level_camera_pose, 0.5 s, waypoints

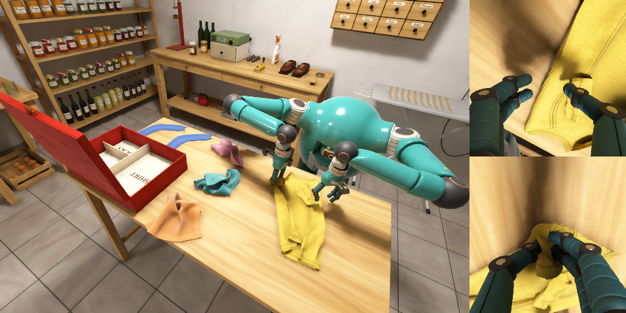R 213 670 678, 0 100 0, 52 0 86, 1, tips 0 -12 147, 12 6 147, -12 6 148. L 393 667 583, 0 100 1, -99 0 -16, 42, tips 0 30 146, 12 -29 147, -12 -29 147. Base. Camera 714, 3 63 78, 100 -5 0
R553668419500600500552500586001t500500500i500500500m500500500 L598667396500600501401500484042t500500500i500500500m500500500 B500500500

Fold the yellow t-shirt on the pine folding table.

R553668419500600500552500586000t500531481i500476487m500475486 L590667400500600501401500485042
